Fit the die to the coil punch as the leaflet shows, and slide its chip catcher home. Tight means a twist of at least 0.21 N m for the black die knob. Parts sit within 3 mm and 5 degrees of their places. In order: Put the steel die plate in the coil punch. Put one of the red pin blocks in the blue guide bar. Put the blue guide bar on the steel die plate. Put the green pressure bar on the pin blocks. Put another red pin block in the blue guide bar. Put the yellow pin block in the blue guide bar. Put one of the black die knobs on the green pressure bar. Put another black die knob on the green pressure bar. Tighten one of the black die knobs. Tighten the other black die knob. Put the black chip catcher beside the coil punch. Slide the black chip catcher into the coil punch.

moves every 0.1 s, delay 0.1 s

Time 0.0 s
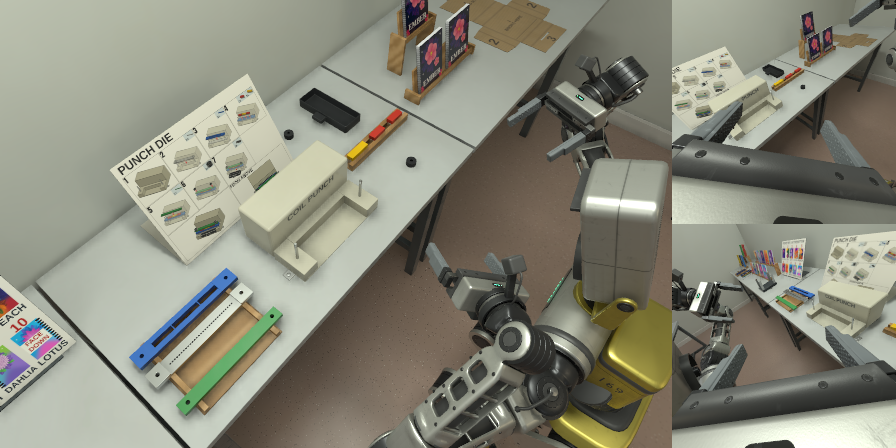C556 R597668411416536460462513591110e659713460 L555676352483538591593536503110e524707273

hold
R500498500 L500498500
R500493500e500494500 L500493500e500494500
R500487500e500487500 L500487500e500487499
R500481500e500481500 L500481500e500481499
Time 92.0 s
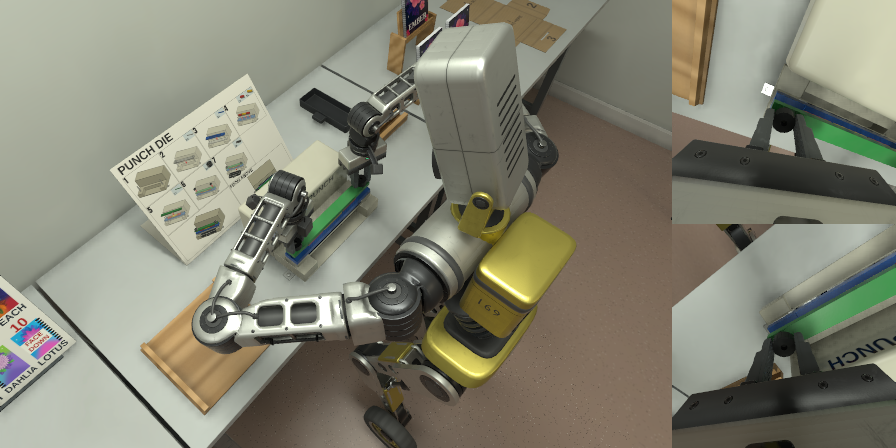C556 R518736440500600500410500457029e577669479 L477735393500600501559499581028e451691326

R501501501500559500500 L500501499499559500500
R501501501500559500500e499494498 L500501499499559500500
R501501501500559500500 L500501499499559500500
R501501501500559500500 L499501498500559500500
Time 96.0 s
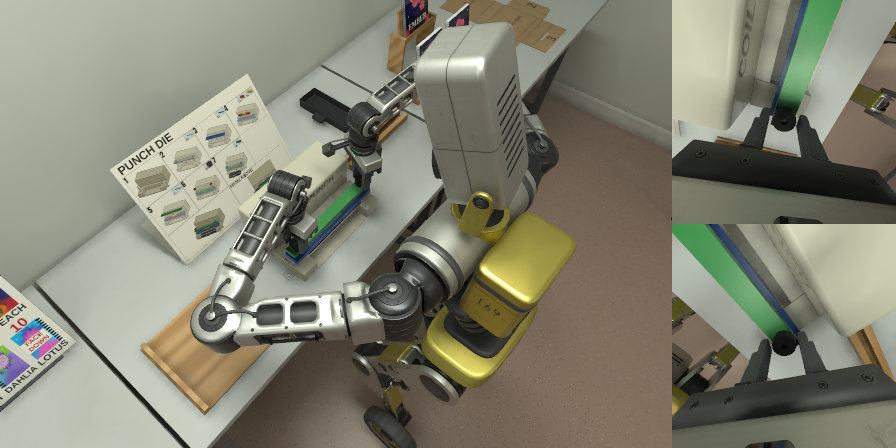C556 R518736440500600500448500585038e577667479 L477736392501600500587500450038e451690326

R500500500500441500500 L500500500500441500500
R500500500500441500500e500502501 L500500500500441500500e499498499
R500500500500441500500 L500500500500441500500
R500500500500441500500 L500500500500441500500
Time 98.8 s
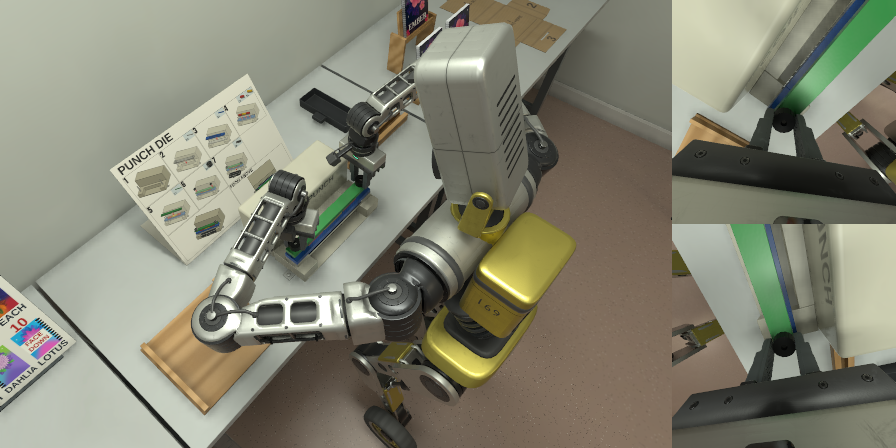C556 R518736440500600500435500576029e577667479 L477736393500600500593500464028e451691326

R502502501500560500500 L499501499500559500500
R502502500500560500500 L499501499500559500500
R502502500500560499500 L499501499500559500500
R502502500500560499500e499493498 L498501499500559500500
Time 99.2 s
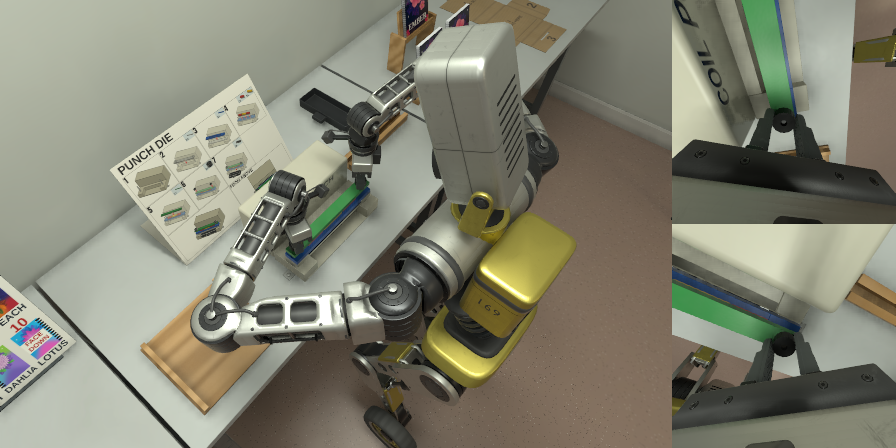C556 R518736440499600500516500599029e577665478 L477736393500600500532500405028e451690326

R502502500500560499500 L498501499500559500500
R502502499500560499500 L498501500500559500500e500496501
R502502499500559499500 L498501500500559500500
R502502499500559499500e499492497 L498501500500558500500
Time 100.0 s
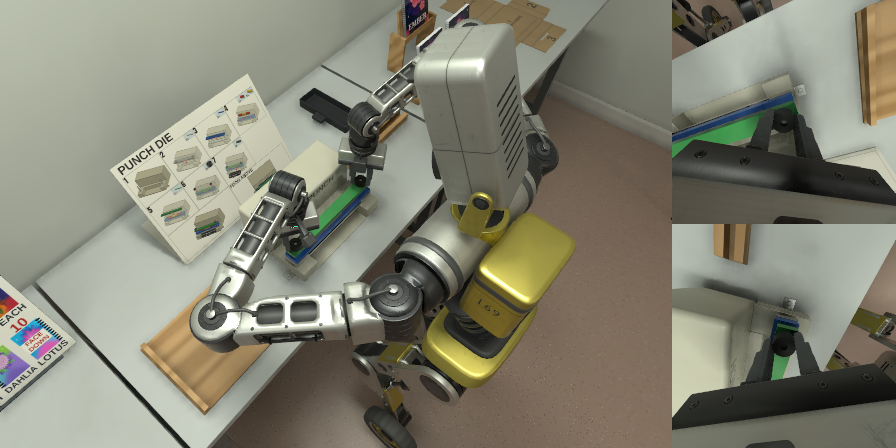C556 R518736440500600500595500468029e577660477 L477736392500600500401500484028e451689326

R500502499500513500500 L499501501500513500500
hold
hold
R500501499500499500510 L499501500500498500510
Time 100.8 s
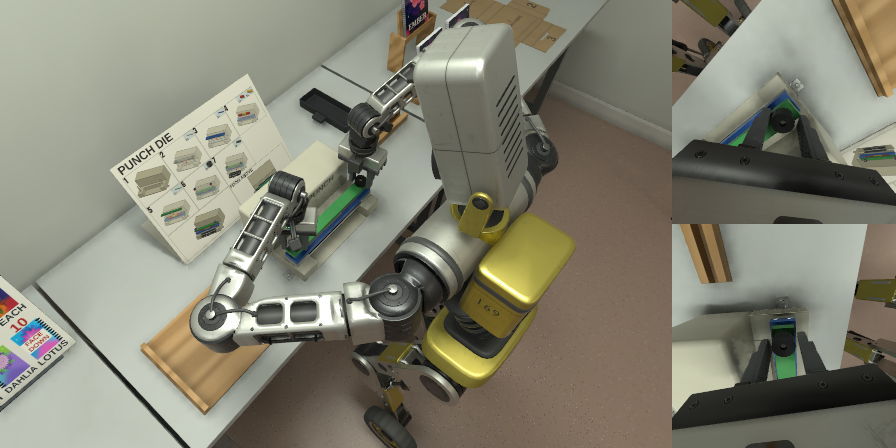C556 R518736440500600500585500448038e576660476 L477736392500600500400500506038e451689326

R500500500500441500500 L500500500500441500500
R500500500500441500500 L500500500500441500500
R500500500500441500500 L500500500500441500500
R500500500500442500500e500504501 L500500500500441500500
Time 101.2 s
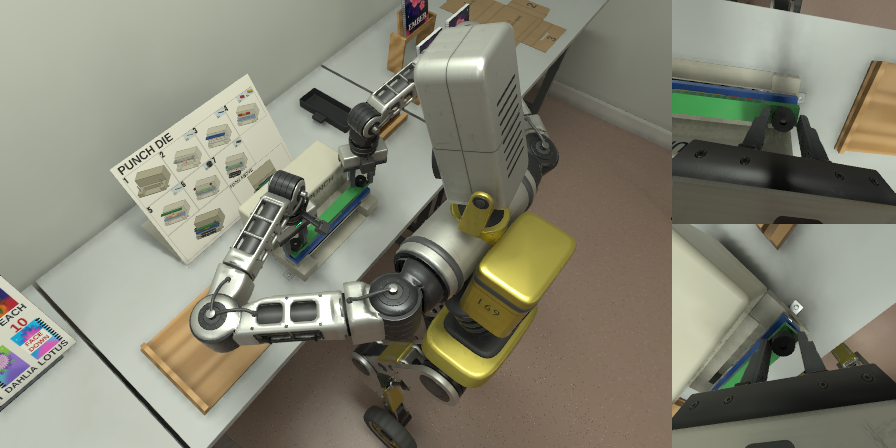C556 R518736440500600500593500537038e577662478 L477736392500600500436500423038e451689326

R500500500500442500500 L500500500500441500500
R500500500500441500500 L500500500500441500500
R500501500500441500500 L500500500500441500500e500497500
R500500500500441500500 L500500500500442500500
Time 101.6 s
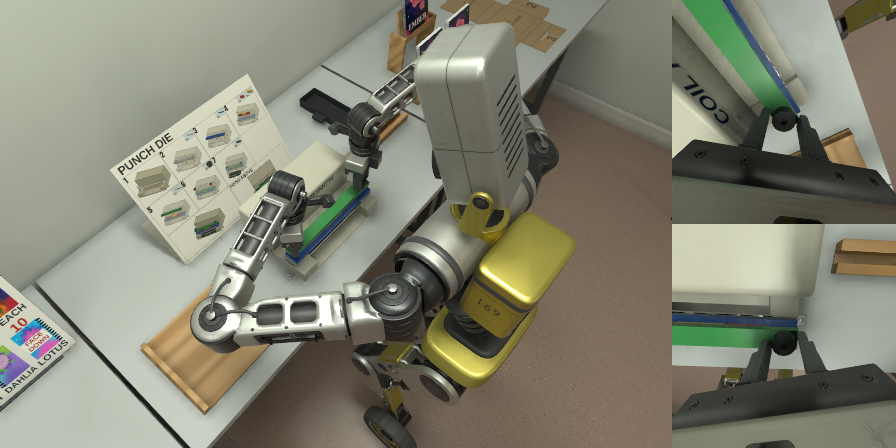C556 R518736440500600500542500591038e577665478 L477736392500600500507500400038e451690326

R500500500500441500500e501502501 L500500500500441500500
R500500500500441500500 L500500500500441500500
R500500500500441500500 L500500500500441500500
R500500500500441500500 L500500500500441500500
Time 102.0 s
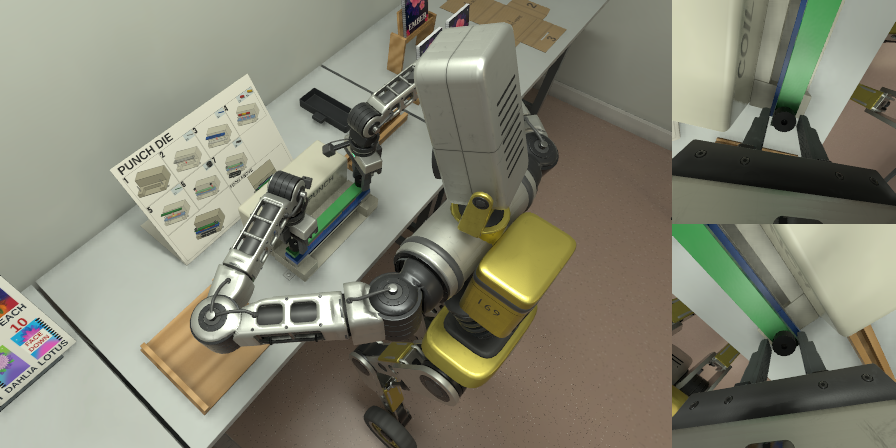C556 R518736440500600500448500586038e577667479 L477736392501600500586500449038e451690326

R500500500500441500500 L500500500500441500500
R500500500500441500500e500501500 L500500500500441500500
R500500500500441500500 L500500500500442500500
R500500500500441500500 L500500500500442500500
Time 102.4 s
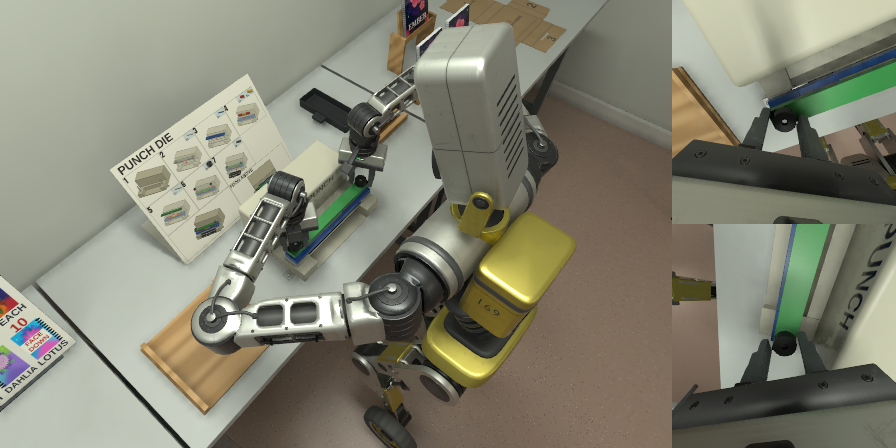C556 R518736440500600500401500516038e577669479 L477736392500600501594499533038e451691325

R500500500500442500500 L500500500500441500500e500500500
R500500500500442500500 L500500500499441500500
R500500500500441500500 L500500500499441500500
R500501500500441500500e498502499 L500501500500441500500
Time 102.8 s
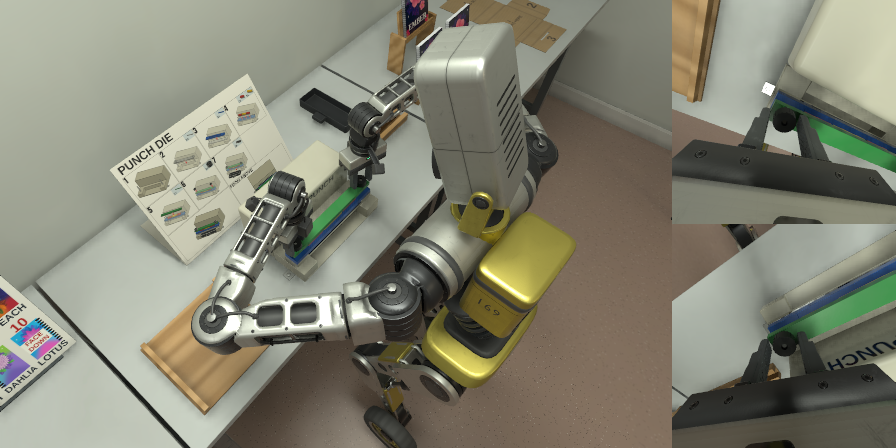C556 R518736440499600500424500435038e578670480 L477736392500600500536500593038e451691326

R500500500500441500500 L500501500500441500500
R500500500500441500500 L500500500500441500500
R500500501500445500462 L500499500500445500462e500498501
R500500500500467500500 L500500500500467500500
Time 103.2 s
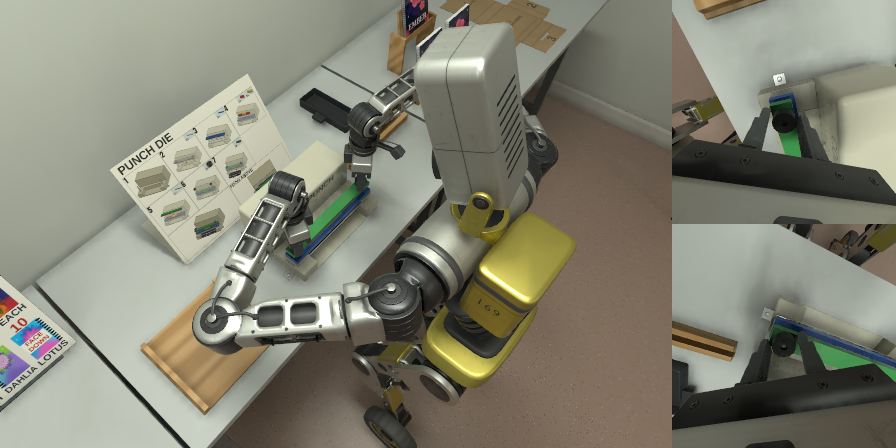C556 R518736440500600500500500400038e578672480 L477736392500600500452500588038e451692326

R500500500501494500500 L500500500500494500500
R500500500500525500500 L500500500500525500500
R500500500500547500500e498495498 L500500500500548500500
R500500500501558500500 L500500500500558500500
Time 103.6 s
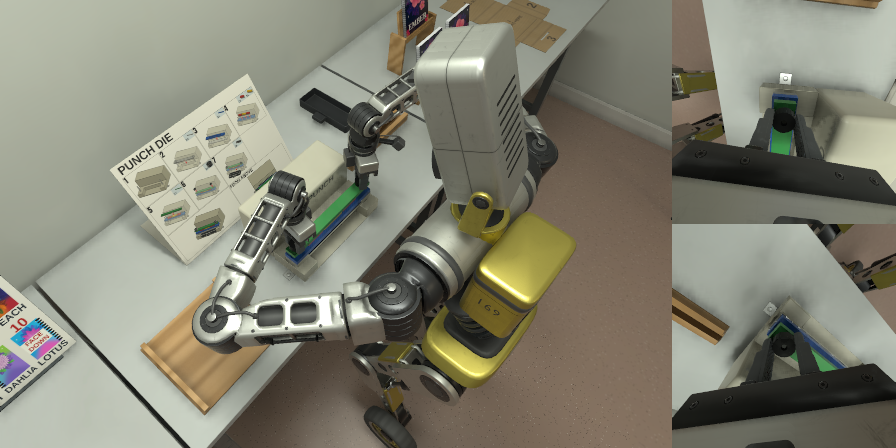C556 R518736440500600500523500403029e578672480 L477736392500600500434500575029e451692326

R500500500500559500500 L500500500500559500500
R500500500500559500500 L500500500500559500500
R500500501500559500500 L500500500500559500500
R500500501500560500500e500494499 L500500500500559500500
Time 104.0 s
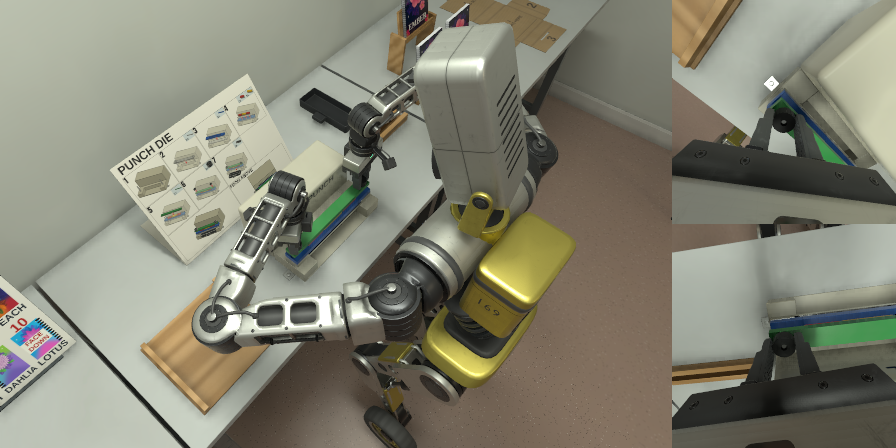C556 R518736440500600500443500418029e578671480 L477736393500600500511500599029e451691326

R500500501500560499500 L500500499500559500500e500497499
R500500501500559499500 L500500499500559500500
R501500501500559500500 L500500499500560500500
R501500501500560500500 L500500499500560500500
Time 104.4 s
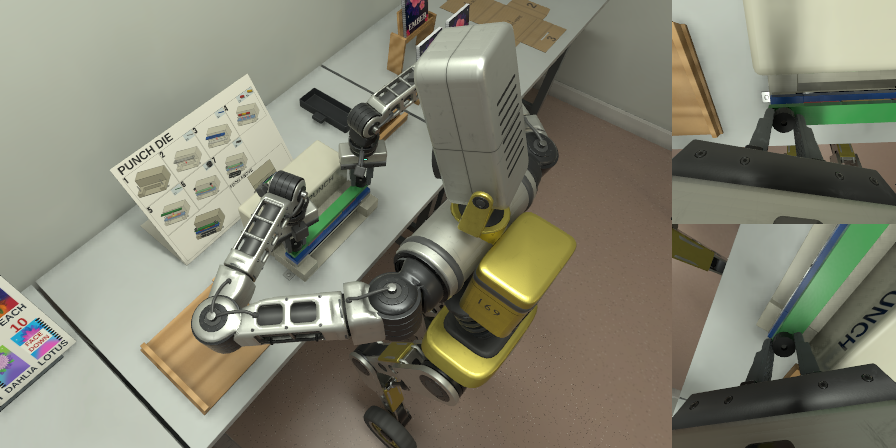C556 R518736440500600500400500501029e577669479 L477736393500600500589500546029e451691326

R501500501500560499500 L500500499500559500500
R501500501500559499500e500494498 L499500499500559500500e501496499
R501500501500559500500 L499500499500559500500
R502500501500560500500 L499500499500559500500
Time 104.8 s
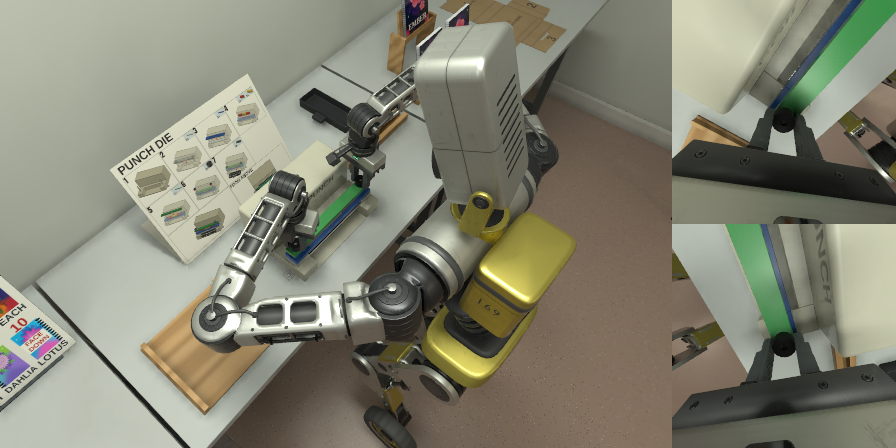C556 R518736440500600500437500577029e577668479 L477736393500600500592500461029e451690326

R502500500500560499500 L499500499500559500500
R502500500500560499500e499493498 L499500499500560500500
R502500500500560499500 L500500500500560500500
R502500500500560500500 L500501500500561500500
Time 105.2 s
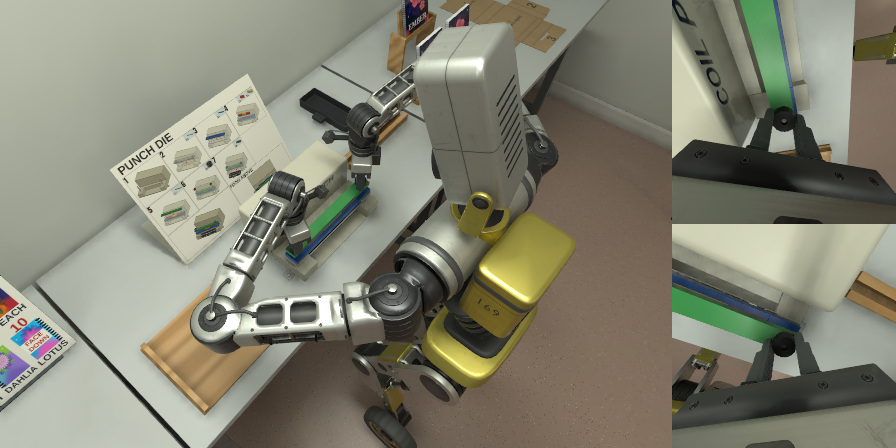C556 R518737440500600500518500598029e577665478 L477736392500600500531500405027e451690326

R500500500500557500500 L501501500500558500500
R500500501500536500500 L501500499499538500500
R500500501500515500500 L501500499499516500500
hold
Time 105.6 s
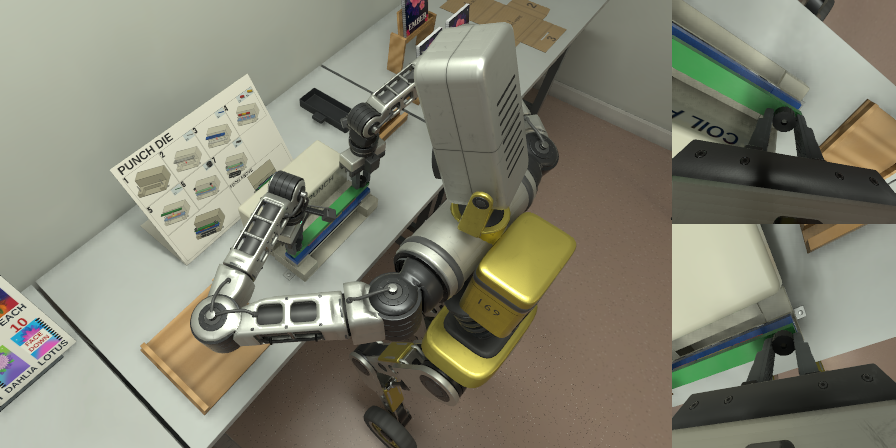C556 R518737440500600499579500562027e577664478 L477736393500600500460500408029e451690326

hold
L500500499500519500500e500496500
L500500499500533500500
L500500499500525500500
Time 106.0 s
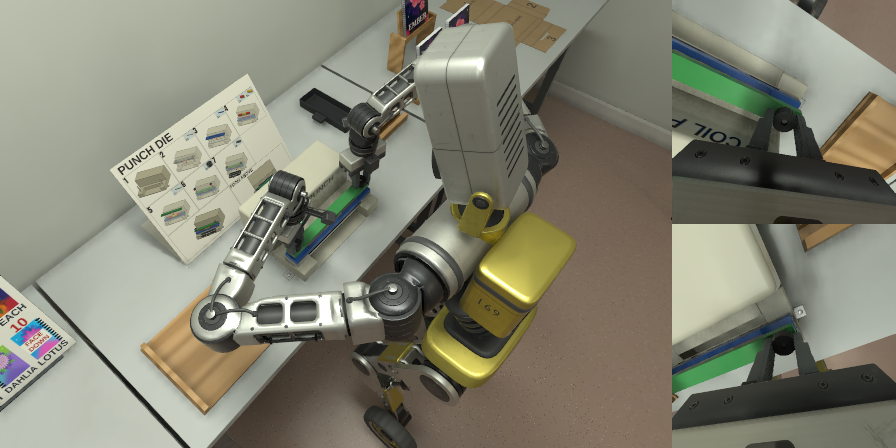C556 R518737440500600499580500560027e577664478 L477736393500600500449500414029e451689326

hold
hold
L500500499499502500500
hold
R500500501501502500515 L500500499499502500515
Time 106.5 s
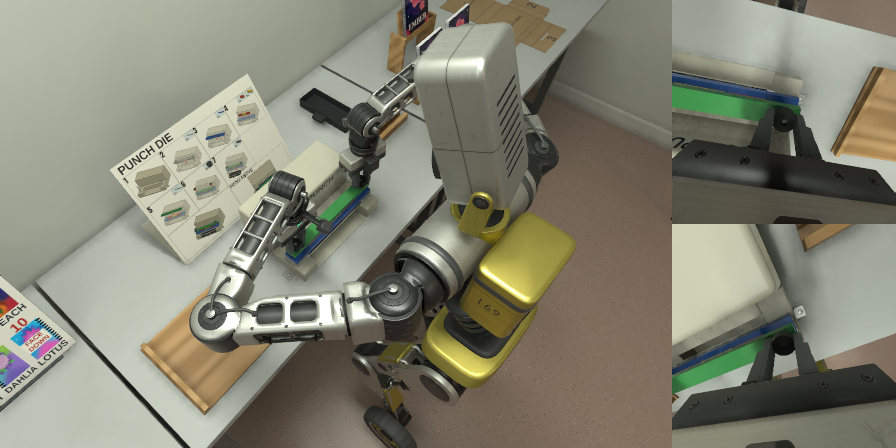C556 R518737440500600499580500560027e577664478 L477736393500600500432500426027e451689326

hold
hold
hold
hold
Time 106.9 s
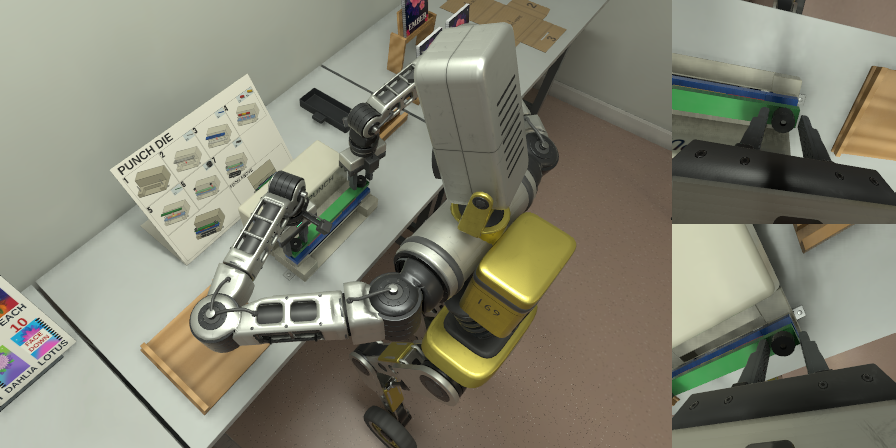C556 R518737440500600500581500559042e577664478 L477736392500600499431500428042e451689326

R500499500 L499499500
hold
R500497500 L500497500
R500495500 L500495500
R500488500 L500488500
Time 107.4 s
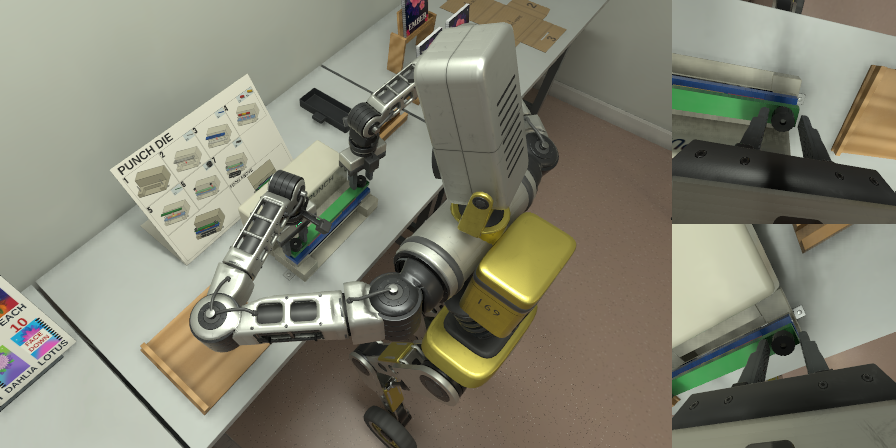C556 R518736440500600500581500559042e577664478 L477736392500600499431500428042e451688326

R501483503e506489499 L499483499500498499500
R504482519504499504500 L496483494500491493500
R508485536508497508496 L491487488499483487503
R509491548511496511500 L488492485498477484500
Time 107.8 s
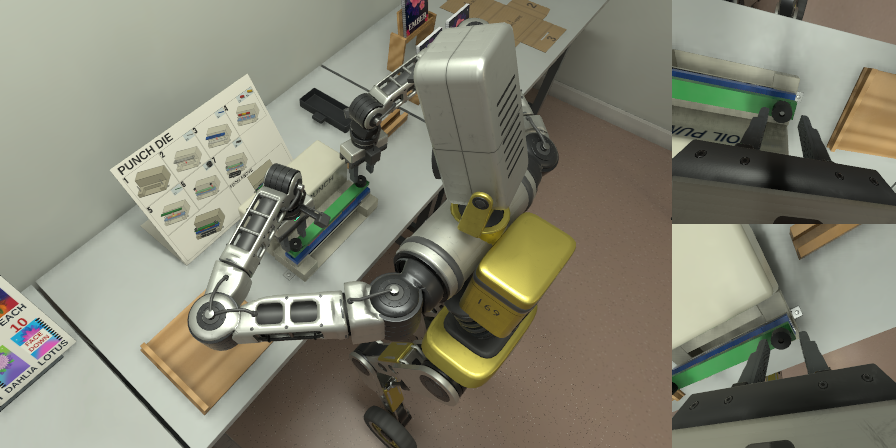C556 R518731441499600501581500559042e581660478 L477730392502600499433501426042e451686324

R507497553512495512495 L487496484498475482500
R500503555513495513500 L487498484498475481500
R492507554513495513500 L487498484498475482500
R485510552513495513500e518511503 L486497485498475482500
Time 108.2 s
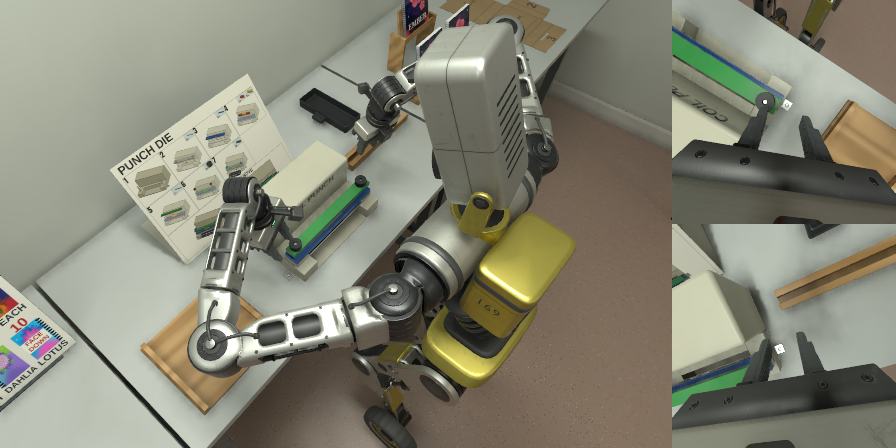C556 R522728462483597517577503564035e598662482 L471727386526596501463511408045e452687313

R480513551513495513496e511511503 L486497485498475482503
R477514550513496513500 L485497485498475482500
R475515549513496513500 L485497486498475482500
R475515548513495513500 L485498486498476482500
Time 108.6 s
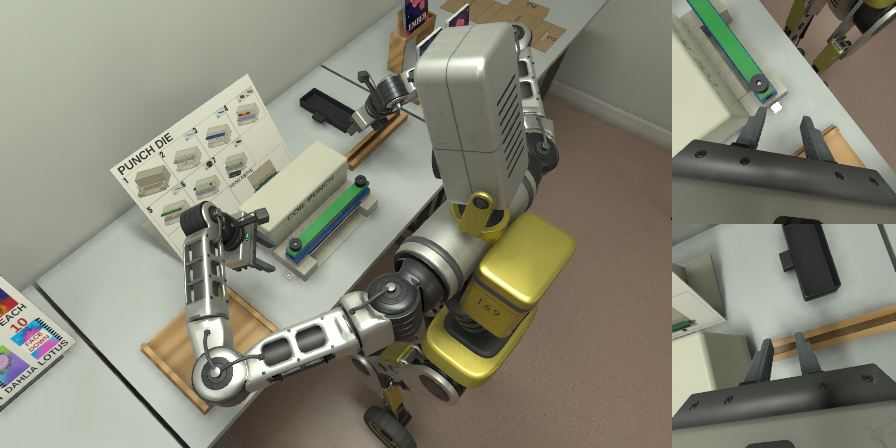C556 R515733487461586535571503571031e604667483 L464726378551585514508512401048e456687301

R475514548513495513496e495517502 L485497487498477483500
R475514548513496512500 L487497490499480486500
R476514544512496512500 L491498492499485489503
R482515532508497509500 L495499496499492494500
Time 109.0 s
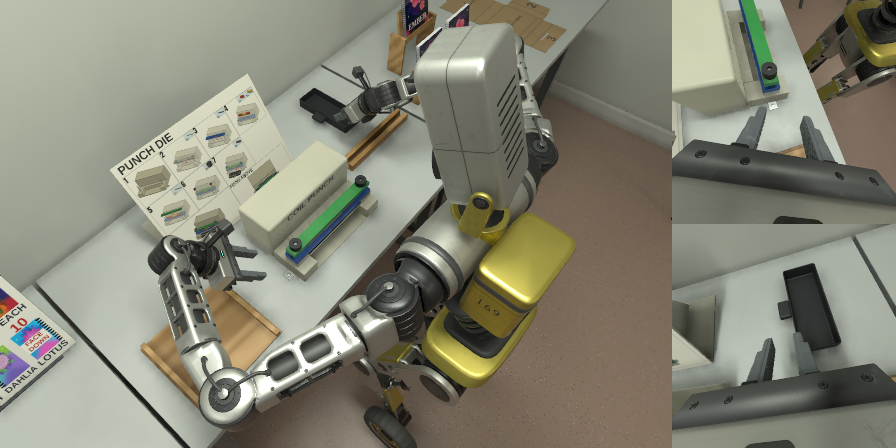C556 R505739508445569547565501576027e602675484 L458725373563571532542503409048e460688293

R489515519505498506500
R493510509
R497505504501500502500
hold
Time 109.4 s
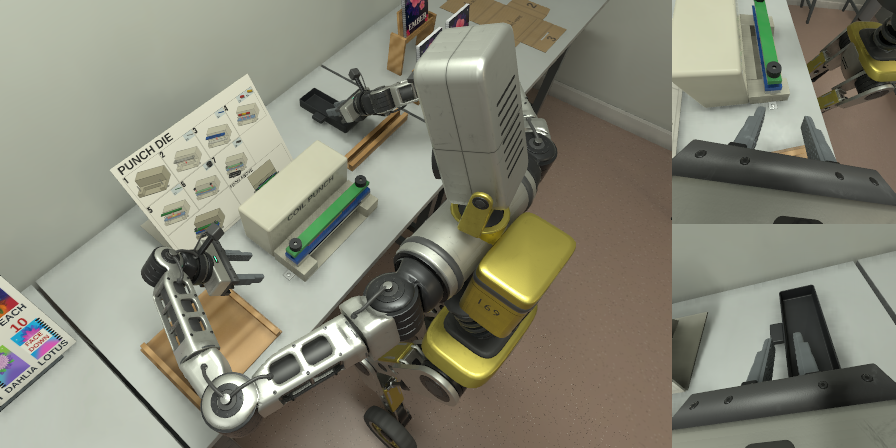C556 R500744518438560550563500578027e600682484 L457724372564568536549500413051e461687292

hold
hold
R500501500
hold
hold
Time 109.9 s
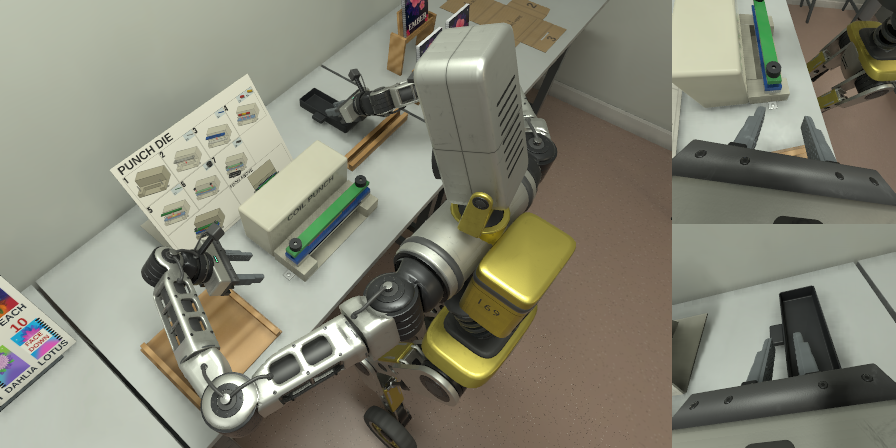C556 R500745518437559551563500578027e600683484 L457724372564568535549500413051e460687292

hold
R498503499500502500500
R497507498500503500500
R498513498500503500500
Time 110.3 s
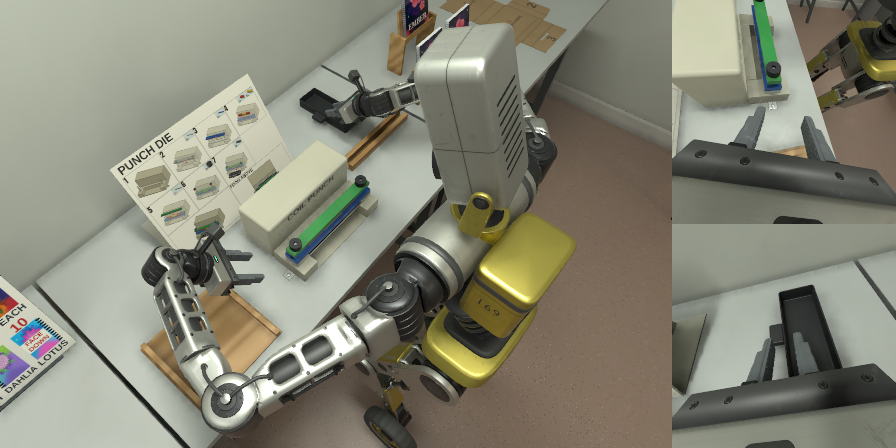C556 R499746518438559552564500577027e599684484 L457724372564568535549500413051e460687292

R500518500e494509499
R500521500e493510499
R500519500
R500513499
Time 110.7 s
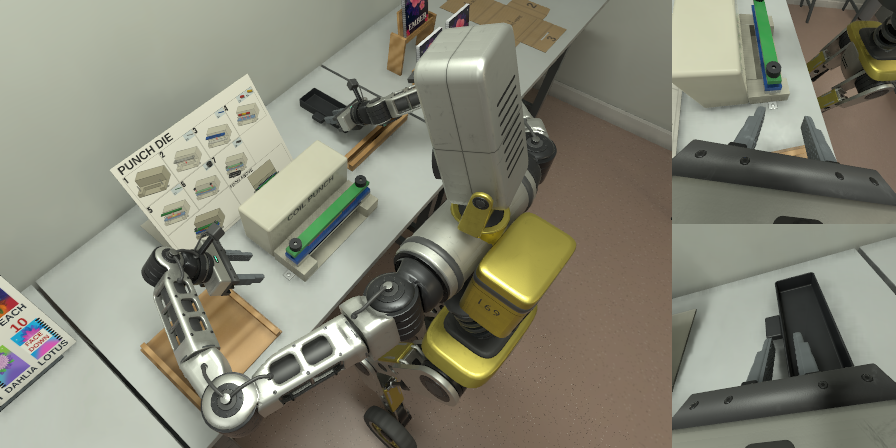C556 R499752518439559553566500575027e596687484 L457724372564568535549500413051e460687292

R500504500
hold
hold
R500500501500500500473
hold
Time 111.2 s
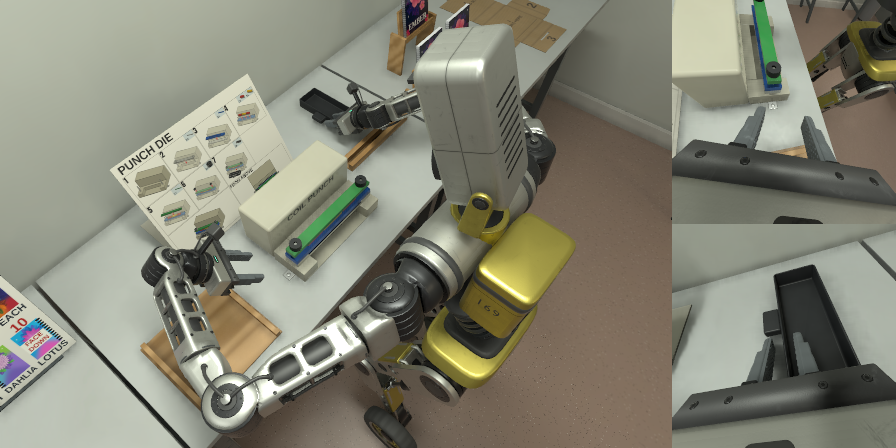C556 R499756518439559553566500576027e596690484 L457724372564568535549500413051e460688292

R500500500
hold
hold
hold
R500497500
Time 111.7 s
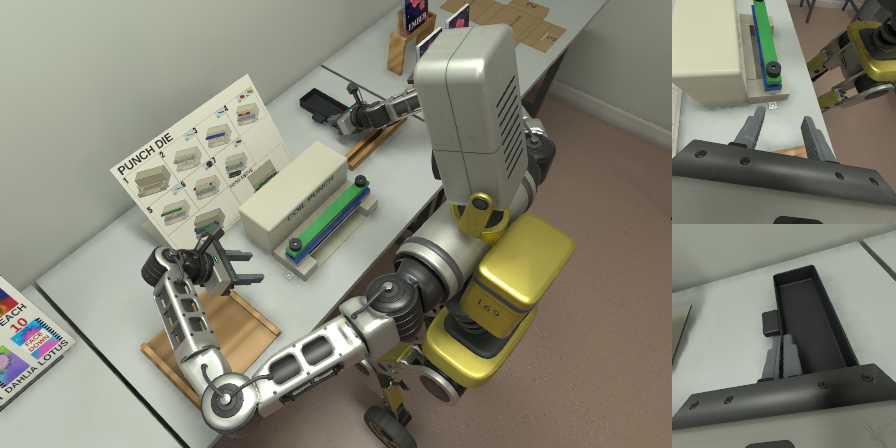C556 R499756518439559553566500576003e596690484 L457724372564568535549500413051e460688292

R500492500
R500485500
R502480498501499500500
R510474487501495500500
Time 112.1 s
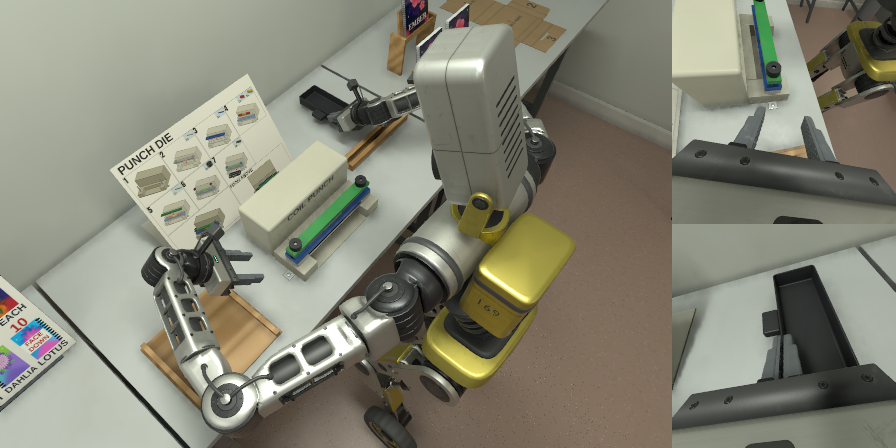C556 R499752518439559553565500576003e597688484 L457724372564568535549500413051e460688292

R519471474500490500500e532480502
R525473464500487500500e540480499 Le500499500
R528475460500485500500e544485496
R529477458500484500500e546493492
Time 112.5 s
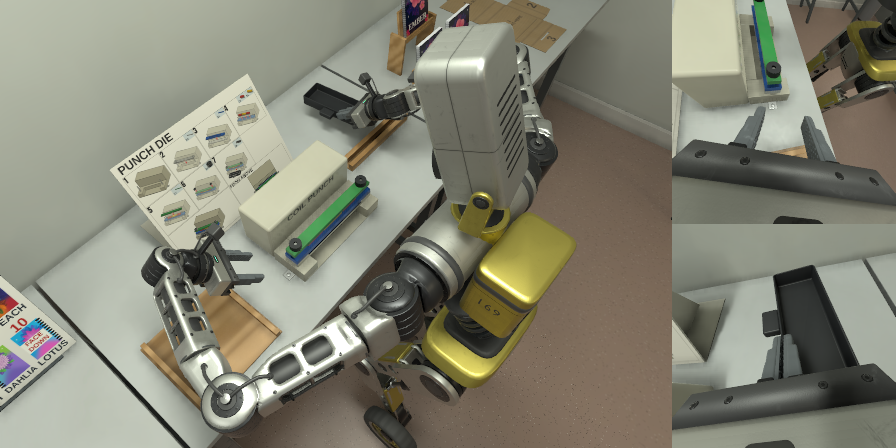C556 R507740506432559544554499584003e609681484 L457724372564568535549500413051e460687292

R530476458500484500500e547496489
R530478457500484500500e545498486
R530475458500484500500e544497483
R530477457500484500500e543501480
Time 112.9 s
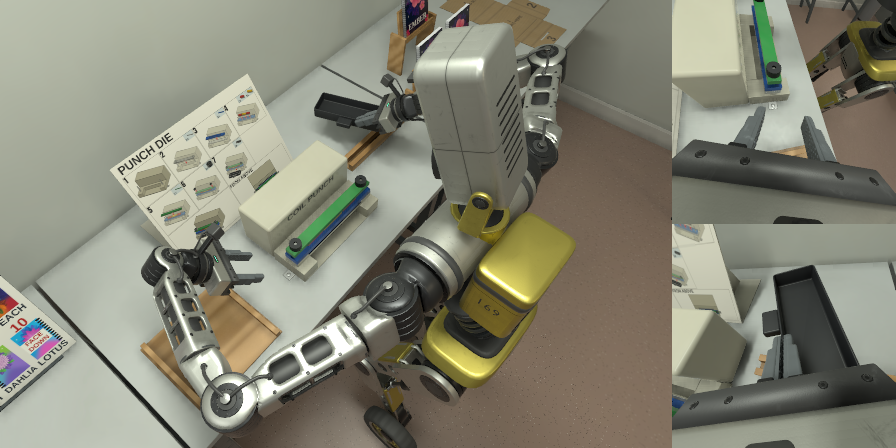C556 R519730488424559527533499594003e628678479 L457724372564568535549500413051e460688292

R530478457499484500500
R529478459497482500500
R528479461496480499500
R525481463495480499500
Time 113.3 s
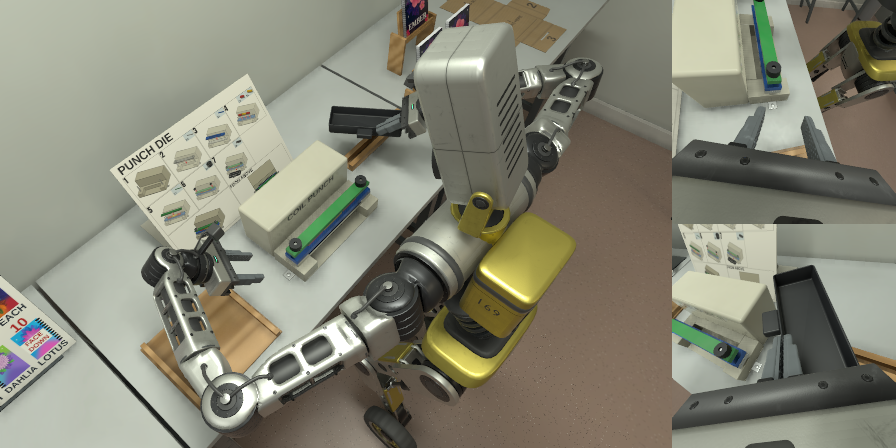C556 R532721470420560506509502600003e646681470 L457724372564568535549500413051e460687292

R523482465494480499500
R522483467493480500500
R522484468493480500500
R521486468494480500500
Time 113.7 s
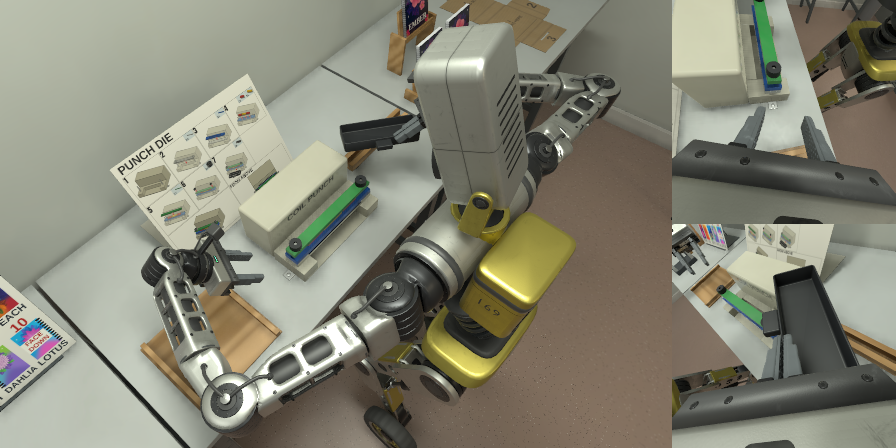C556 R541713455423560478480511597003e655686462 L457724372564568535549500413051e460687292

R519489467494480500500e502507496
R515494467494480500500
R510500467493481500500
R504509465493481502500
